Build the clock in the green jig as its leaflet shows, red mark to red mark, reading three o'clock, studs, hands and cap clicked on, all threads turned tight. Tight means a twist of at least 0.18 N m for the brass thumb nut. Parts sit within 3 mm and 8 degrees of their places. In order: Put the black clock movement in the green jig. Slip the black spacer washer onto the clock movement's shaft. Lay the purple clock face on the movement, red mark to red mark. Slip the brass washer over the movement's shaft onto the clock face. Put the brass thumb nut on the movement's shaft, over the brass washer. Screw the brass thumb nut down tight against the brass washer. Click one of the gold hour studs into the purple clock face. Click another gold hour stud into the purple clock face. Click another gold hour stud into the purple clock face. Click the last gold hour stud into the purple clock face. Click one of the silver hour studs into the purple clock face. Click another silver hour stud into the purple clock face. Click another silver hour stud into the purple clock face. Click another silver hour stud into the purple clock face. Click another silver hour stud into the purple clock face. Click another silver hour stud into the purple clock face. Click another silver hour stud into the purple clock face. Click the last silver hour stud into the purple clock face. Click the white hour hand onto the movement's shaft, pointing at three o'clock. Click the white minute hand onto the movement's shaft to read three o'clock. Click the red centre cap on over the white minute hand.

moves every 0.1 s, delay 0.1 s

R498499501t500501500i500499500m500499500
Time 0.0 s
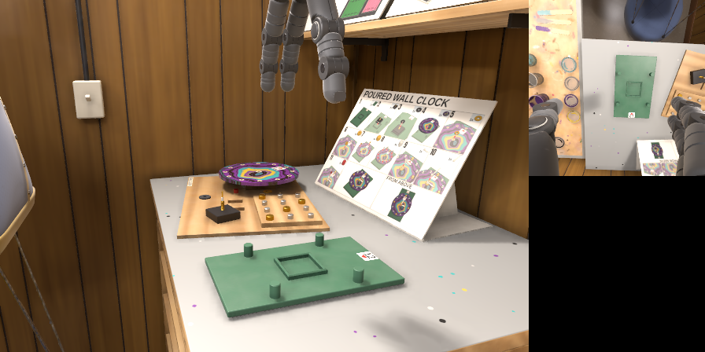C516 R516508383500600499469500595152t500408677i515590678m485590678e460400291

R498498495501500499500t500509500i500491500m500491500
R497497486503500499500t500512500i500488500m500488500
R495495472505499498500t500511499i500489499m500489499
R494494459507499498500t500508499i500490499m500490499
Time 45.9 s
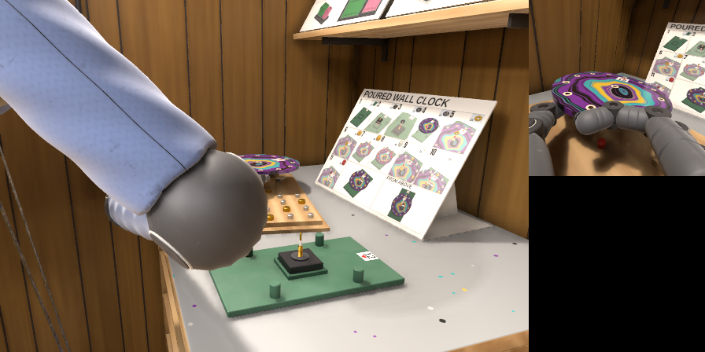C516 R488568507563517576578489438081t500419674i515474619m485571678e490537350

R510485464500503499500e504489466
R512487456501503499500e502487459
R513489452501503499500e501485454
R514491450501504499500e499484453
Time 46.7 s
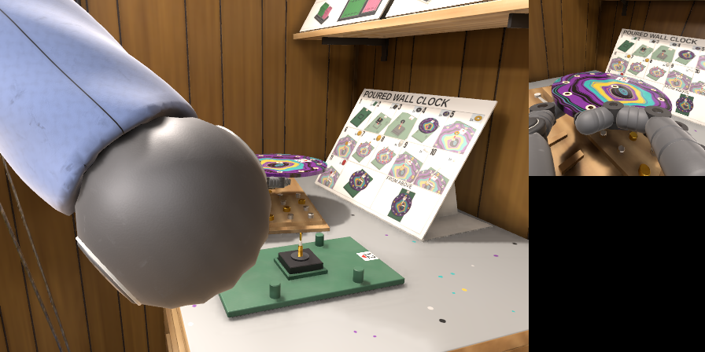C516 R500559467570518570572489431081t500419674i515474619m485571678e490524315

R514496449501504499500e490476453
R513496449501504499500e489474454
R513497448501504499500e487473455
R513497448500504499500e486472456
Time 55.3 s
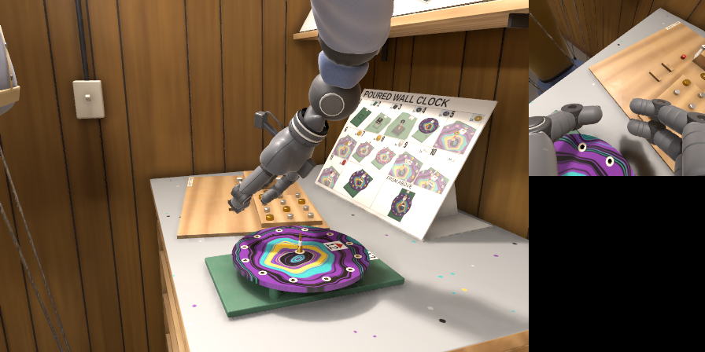C516 R497564438449578537551493586032t500471659i515526660m485525660e514459306

R501498531496472492500e527474582
R501497532497471492500e520473583
R501497532498471492500e516474583
R501499532498471491500e509473583
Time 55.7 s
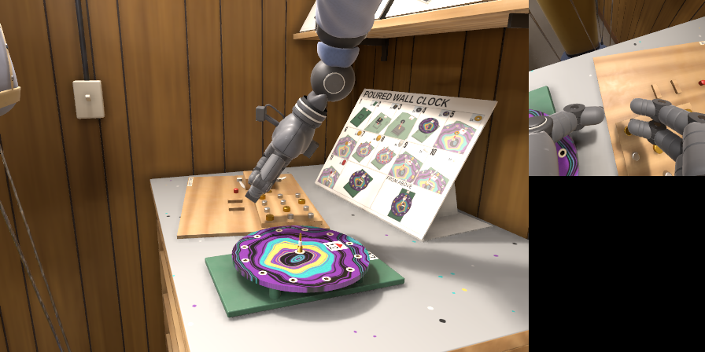C516 R499564450447584512511493599031t500473658i515526660m485526660e526449340

R500500533499470491500
R501499535501468490500
R501499537503466490500
R501499539504463489500
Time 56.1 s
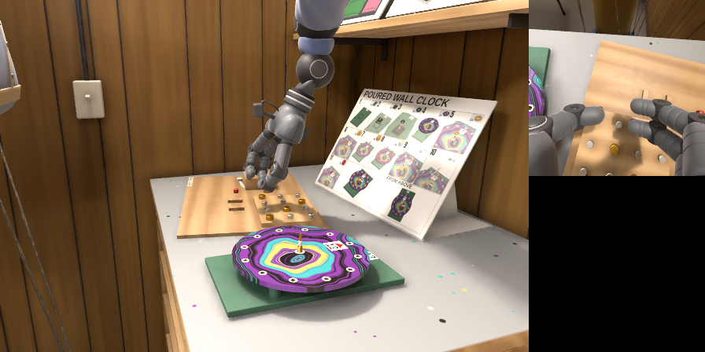C516 R500565463458590490465495594031t500473658i515526660m485526660e528438374

R501500541505461489500e484473572
R501501542507460490500e482474563
R501502542509459492500e485487547
R502502541510459493500e488492534
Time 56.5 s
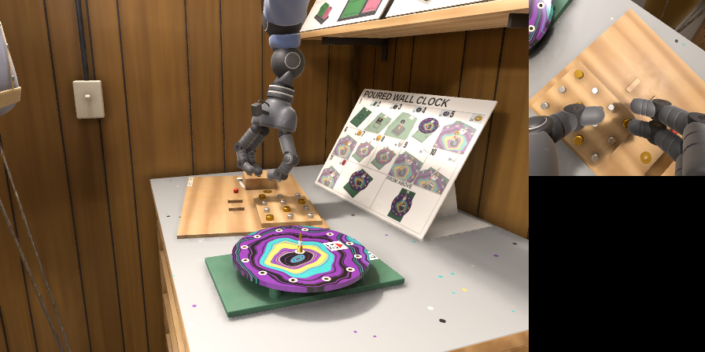C516 R502566480481596479419496558031t500473658i515526660m485526660e521426404

R503503540511460494500
R503504538511462496500
R503505536511464498500
R503506530510470499500
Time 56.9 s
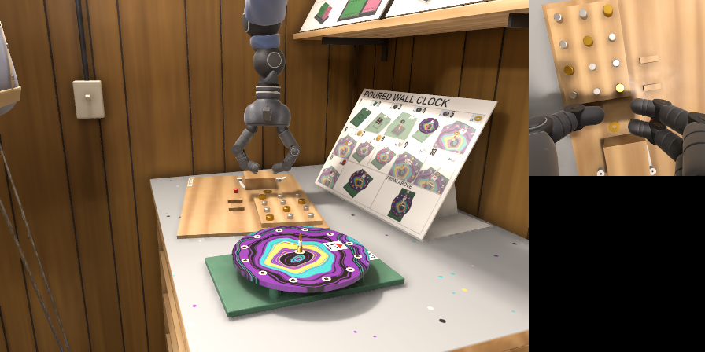C516 R504568498498599488400498500031t500473658i515526660m485526660e516422417

R502506523508477500500e497500507
R501507516506484501500e499502503
R500506511504490500500e500505502
R500506505502495500500e501507500
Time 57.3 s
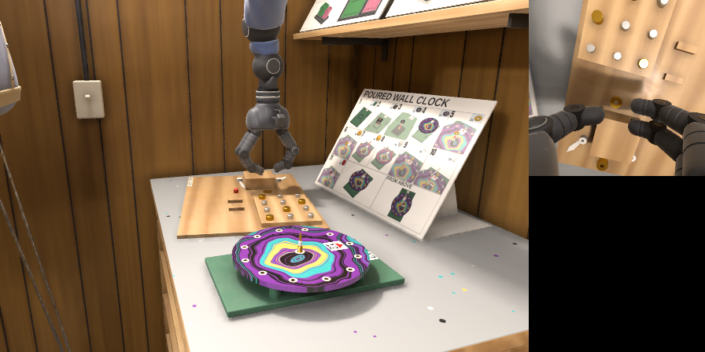C516 R506571509500600498407499464031t500473658i515526660m485526660e515422421

R499504502
R499502500
hold
hold
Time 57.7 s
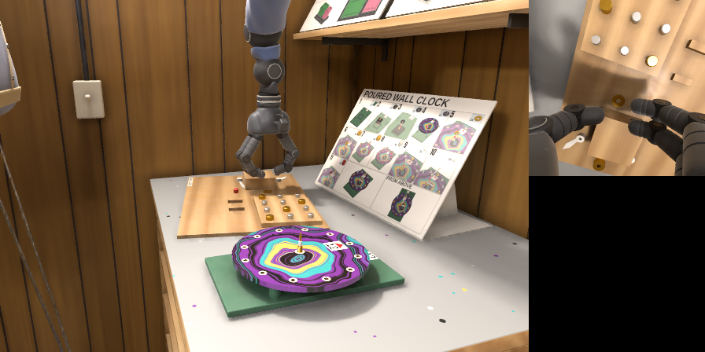C516 R506573510500600500409500460031t500473658i515526660m485526660e515423421

R498499501
hold
R498501500
R498503500
R497504500
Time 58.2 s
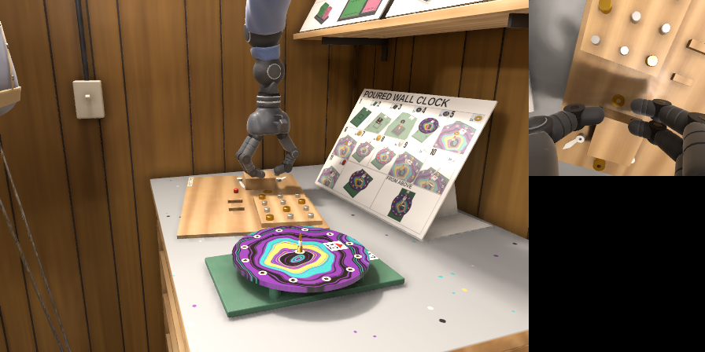C516 R506574510500600500408500460031t500473658i515526660m485526660e515423421

R497504500
R497504499
R497504499
R497504500
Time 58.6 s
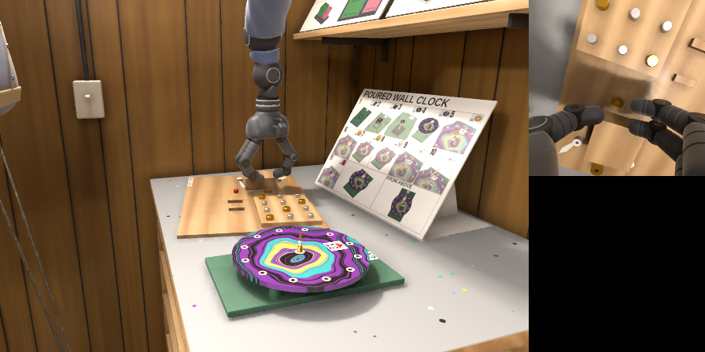C516 R505576510500600500408500460031t500473658i515526660m485526660e515425421

R498504500
R499504500
R499504501
R499504501
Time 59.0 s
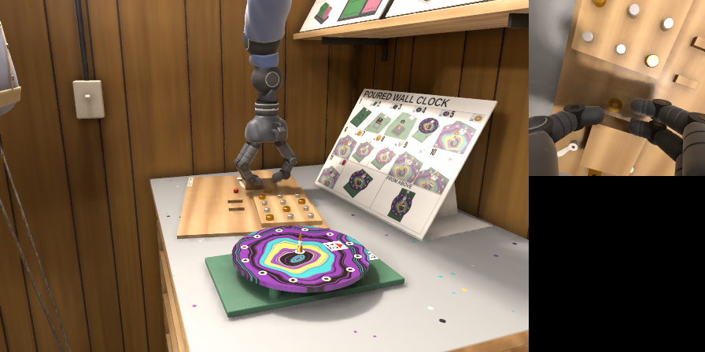C516 R505578509500600500408500460031t500473658i515526660m485526660e515427422

R499504500
R499504500
R499505501
R499505501
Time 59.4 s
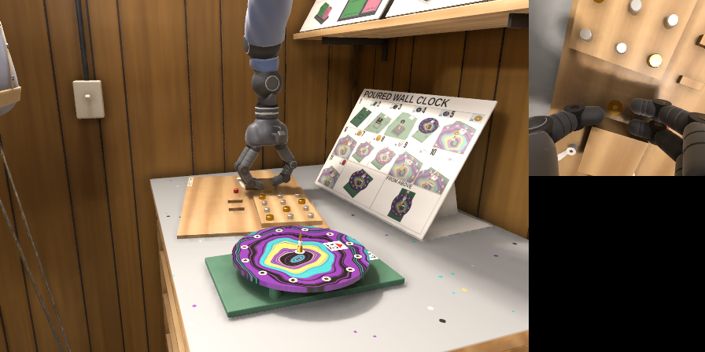C516 R505580509500600500408500460031t500473658i515526660m485526660e515429422

R499504500
R499504500
R499504500
R499502500
